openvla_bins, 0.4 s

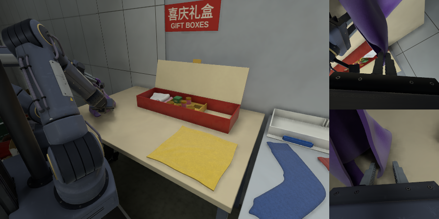R -326 -3 947, -5 25 97, 100 -5 6, 38. L -377 -156 878, 58 31 75, -30 -78 55, 5. Base. Camera 433, -3 -90 -44

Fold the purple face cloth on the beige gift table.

128 128 128 128 128 128 63 128 128 128 128 128 128 7 128 128 128
